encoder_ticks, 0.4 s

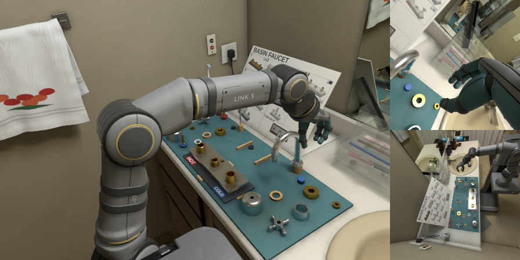R joints 59 11 -34 90 6 45 1, 76 -492 204, 1 0 -100, -6 -100 0, 30, tips 13 18 104, 20 61 105, 5 61 105. Torso joints 450. Base. Camera -302 -14 630, 77 -35 -54, -47 -87 -11
2719,2167,1664,3066,2117,2560,2056,30,13,18,104,20,61,105,5,61,105,450,0,0,2048

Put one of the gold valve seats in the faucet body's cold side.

2921,2311,1733,3019,2295,2483,1853,30,13,18,105,20,60,105,5,61,106,450,0,0,2048
